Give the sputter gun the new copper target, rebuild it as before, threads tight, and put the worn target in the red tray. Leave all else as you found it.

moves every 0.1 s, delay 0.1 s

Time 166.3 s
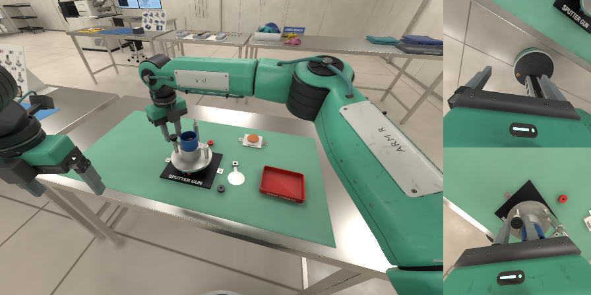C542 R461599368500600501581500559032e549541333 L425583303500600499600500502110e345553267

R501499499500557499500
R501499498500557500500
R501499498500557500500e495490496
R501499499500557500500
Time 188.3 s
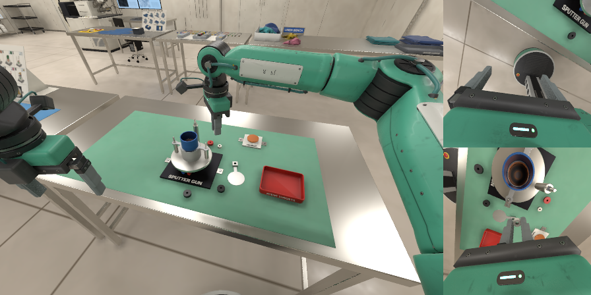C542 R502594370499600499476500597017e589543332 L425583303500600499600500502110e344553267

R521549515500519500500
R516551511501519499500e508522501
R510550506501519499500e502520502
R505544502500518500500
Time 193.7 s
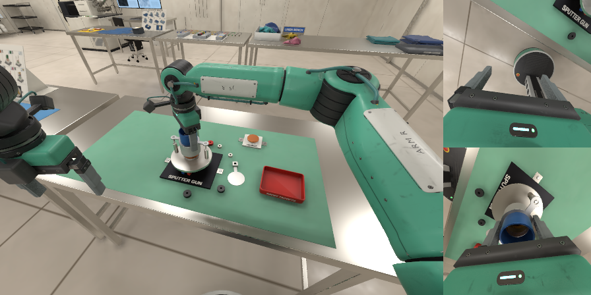C542 R475599364500600499452501588069e564545335 L425583303500600499600500502110e344553266

R524457501500521500500e518475493
R539476502500524500500e532485494
R548496502500525500500e542497495
R551512502500525500500
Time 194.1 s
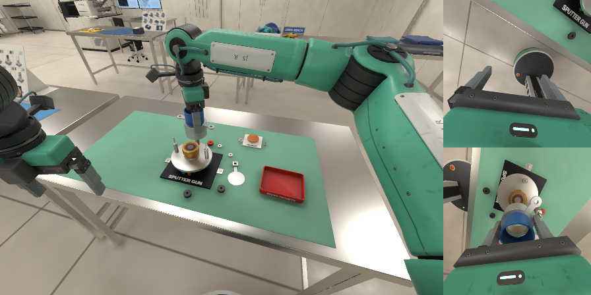C542 R487583365499600500482500598069e578535332 L425583303500600499600500502110e345553267

R549520502500525500500
R546525502500525500500
R544528501500525499500
R543531501500525499500
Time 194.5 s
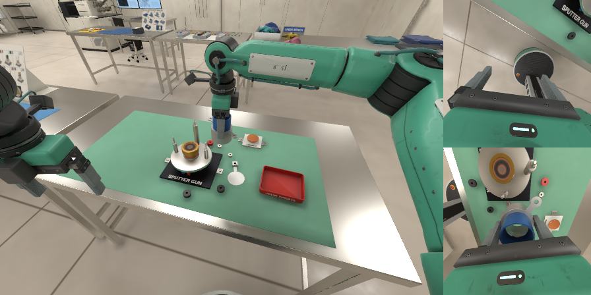C542 R505590366499600500515500599069e592538330 L425583303500600499600500502110e344553266

R542533501500525500500
R540534502500525500500
R537535501500524500500e526514491
R528533501500522500500e519513493
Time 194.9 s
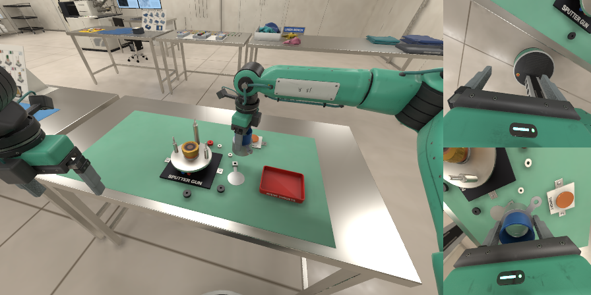C542 R522605367499600500550500587069e606545325 L425583303500600499600500502110e344553266

R519531500500520500500e512513496
R510524499500512500500
R503517499500504500500
R501510499
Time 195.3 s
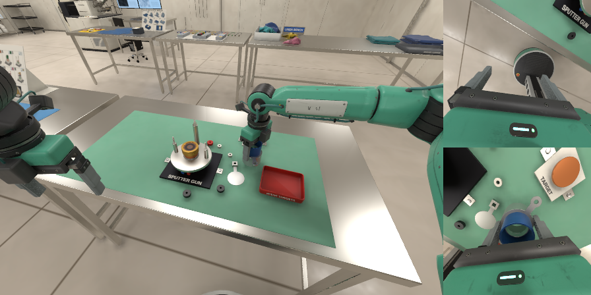C542 R531619367499600500571500570069e613550323 L425583303500600499600500502110e344553266

R500505499
hold
R500500499
hold
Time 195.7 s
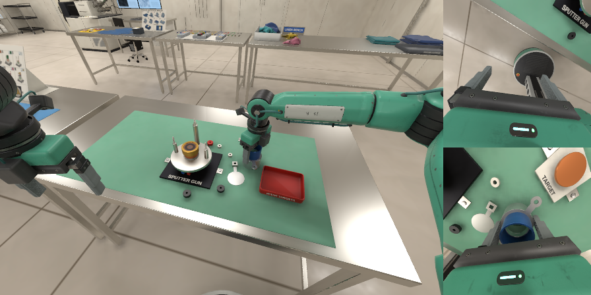C542 R531622367499600500571500570069e612552323 L425583303500600499600500502110e344553266

hold
R501498499
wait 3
R500499499500500500515
hold
hold
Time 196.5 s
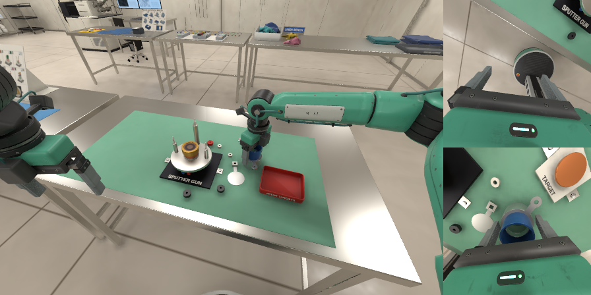C542 R531622367500600500571500570084e612552324 L425583303500600499600500502110e344553266

hold
R501496499
R501488499
R500476499500502500500
R499463499500507500500
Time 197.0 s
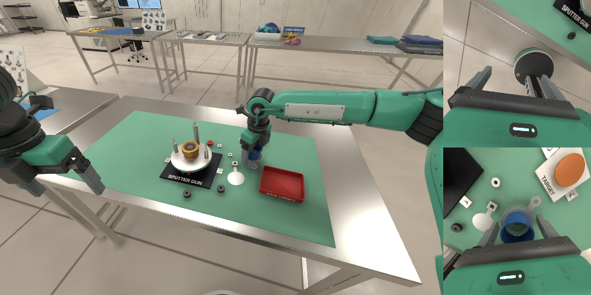C542 R531619367500600500572500570084e613550323 L425583303500600499600500502110e344553266

R493456499500516500487
R479457497500530500500
R465464497500542499500e468473509
R455472496500547499500
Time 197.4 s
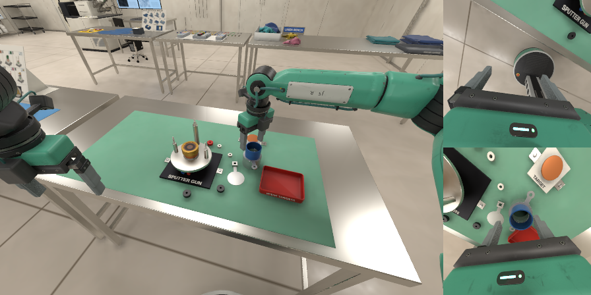C542 R527604367499600500586501550071e609543323 L425583303500600499600500502110e344553266

R451478496500547499500
R450483496500547500500
R450487496500548500500
R449491495500548500500
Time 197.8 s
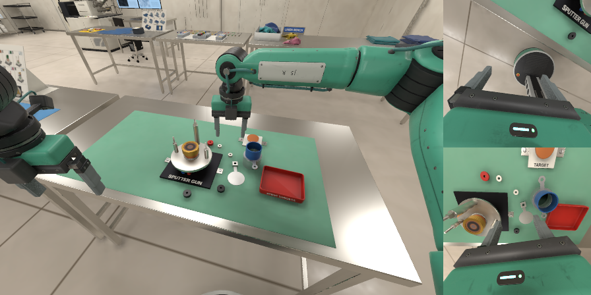C542 R504593366500600500597500475071e587532329 L425583303500600499600500502110e344553266

R449498495500547500500
R450506496501547500500
R457515496501547500500
R469524497501547500500
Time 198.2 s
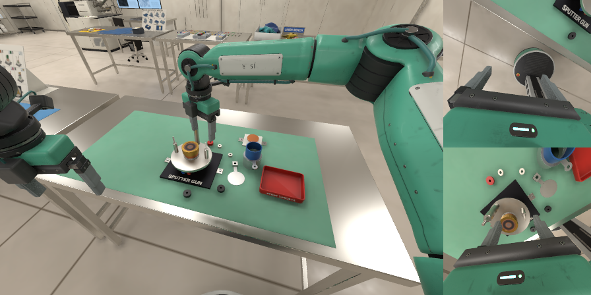C542 R485593365501600500565500424071e571529331 L425583303500600499600500502110e344553266

R483527497500542500500e477504501
R494523498500528500500
R500516499500514501500
R501510499
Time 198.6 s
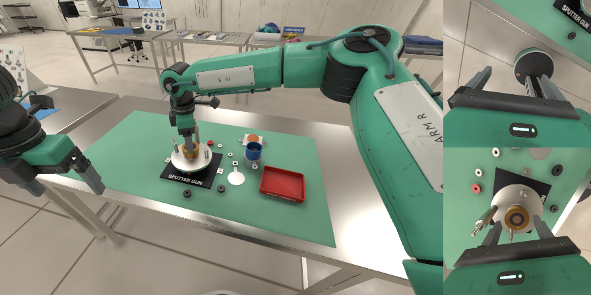C542 R475604364501600500514500401071e561530331 L425583303500600499600500502110e345553267

R501505499500501500460
R501502499500500500460
R501500499500500500460
R501500499500500500490
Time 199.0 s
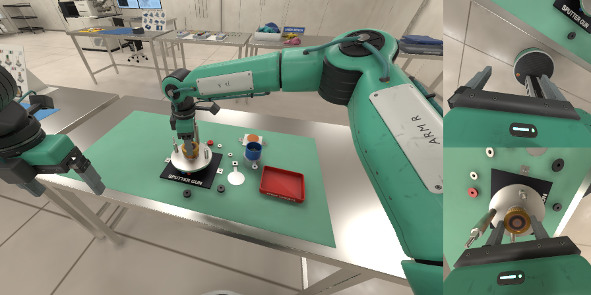C542 R475607364500600500509500400058e560531332 L425583303500600499600500502110e344553267

R501500499500499500490
R501500499500499500490
hold
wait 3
R501500499500477500500
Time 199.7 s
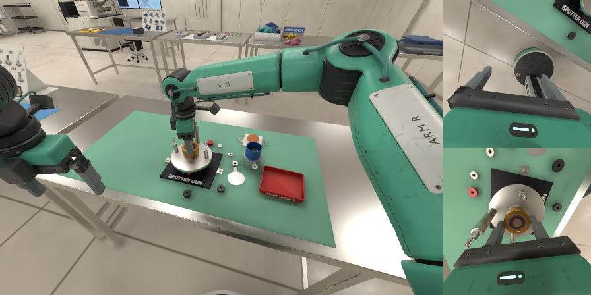C542 R475607364501600500510500400058e560531332 L425583303500600499600500502110e344553267

R501500499500454501500
R501500499500444501500
R501500499500442501500
R501500499500442501500
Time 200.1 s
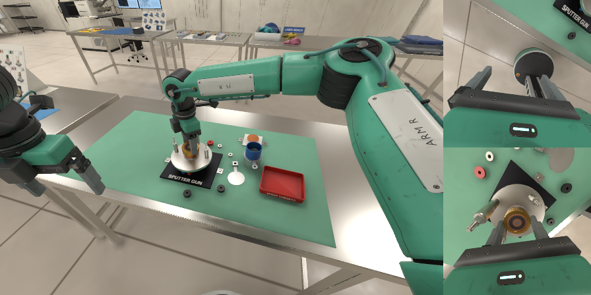C542 R475607364501600500558500419058e562535333 L425583303500600499600500502110e344553267

R501500499500442501500
R501500499500443501500
R501500499500443501500
R501500499500442502500e503508502
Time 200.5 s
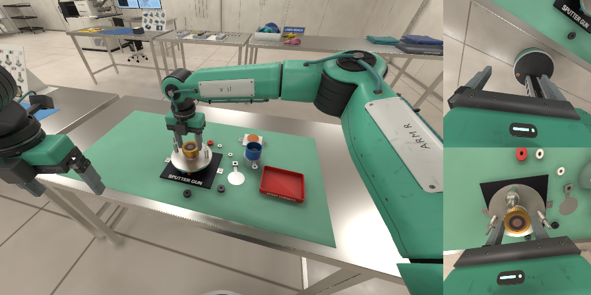C542 R475607364501600500600499499058e563541335 L425583303500600499600500502110e344553267

R501500499500442502500
R501500499499442502500
R501500499499443502500
R501500499499443502500
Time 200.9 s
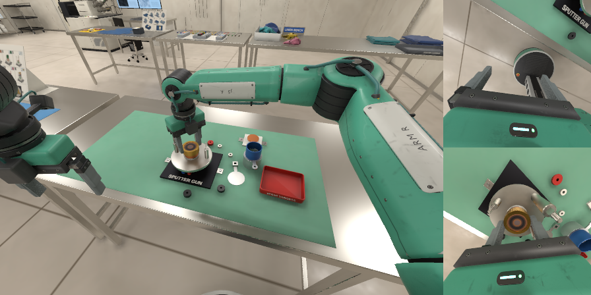C542 R475607364501600501575499567058e563543335 L425583303500600499600500502110e345553267

R501500499498442501500
R501500499498442501500
R501500499498443501500
R501499499498443501500
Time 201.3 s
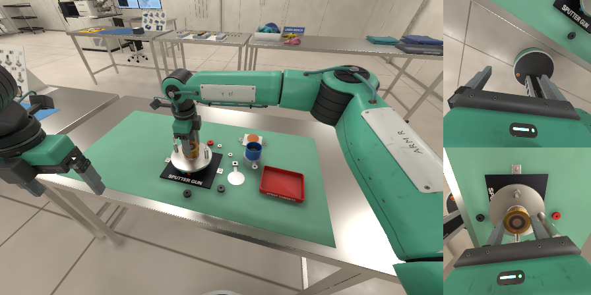C542 R475607364500600501501499600058e564546336 L425583303500600499600500502110e344553267

R501499499498442500500
R501499499498442500500
R501499499499443500500e497505501
R501499499499443499500
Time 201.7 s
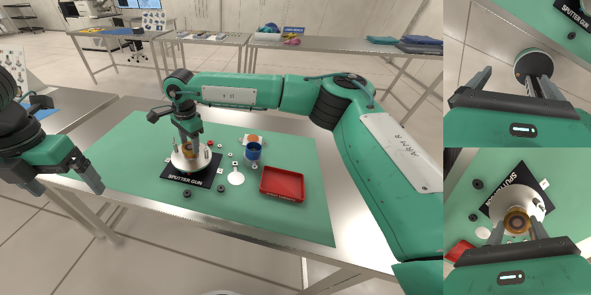C542 R475607364499600501426499567058e565550336 L425583303500600499600500502110e344553267

R501499499500443499500
R501499499500443499500
R501499499500443499500
R501499499500443500500
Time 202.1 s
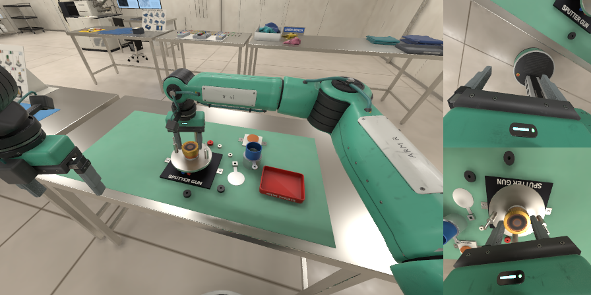C542 R475607364499600500400499490058e565552337 L425583303500600499600500502110e344553266

R501499499500445500500
R501499499500457500500
R501499499500472500510
R501500499500486500507
